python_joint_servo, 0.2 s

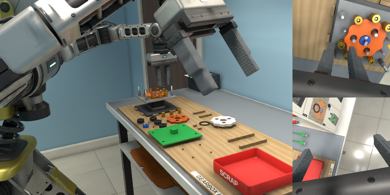R joints 126 70 -96 88 -110 102 -123, 470 -513 289, 37 -41 -83, -74 -67 0, 110. L joints 106 50 -100 94 100 -91 -30, 474 254 109, 0 0 -100, -96 -28 0, 24. Torso joints 303. Base. Camera 328 -906 378, 6 96 -27, 99 -9 -8
right.servo_j([2.194, 1.226, -1.679, 1.533, -1.918, 1.775, -2.151])
right.gripper.move(0.110)
left.servo_j([1.842, 0.864, -1.750, 1.634, 1.746, -1.592, -0.528])
left.gripper.move(0.024)
torso.move(0.303)
base.move(0.000, 0.000, 0.000)

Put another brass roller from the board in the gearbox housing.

right.servo_j([2.194, 1.225, -1.679, 1.532, -1.917, 1.775, -2.152])
left.servo_j([1.875, 0.773, -1.721, 1.567, 1.786, -1.642, -0.499])
